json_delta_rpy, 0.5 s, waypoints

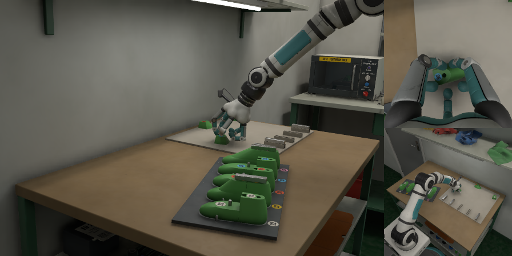R 781 96 31, 50 10 -86, -73 -48 -48, 31, tips 0 -17 140, 16 -6 146, 16 22 109, -16 22 108, -26 -9 108. Base. Camera 135 1314 385, 52 -82 -23, -84 -54 3

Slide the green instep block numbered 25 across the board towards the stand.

{"arm": {"position": {"x": -9.0, "y": -0.7, "z": -0.9}, "rotation": {"roll": -0.1, "pitch": 0.4, "yaw": 0.0}, "grip": 0.21, "thumb": {"thumb_x": 0.0, "thumb_y": -1.9, "thumb_z": -0.5}, "index": {"index_x": -0.2, "index_y": -0.3, "index_z": 0.2}, "middle": {"middle_x": -0.4, "middle_y": -0.1, "middle_z": 0.4}, "ring": {"ring_x": -0.1, "ring_y": 0.0, "ring_z": 0.1}, "little": {"little_x": 0.0, "little_y": 0.0, "little_z": 0.7}}, "base": {"forward": 0.3, "left": 0.4, "turn_left": 0.0}}
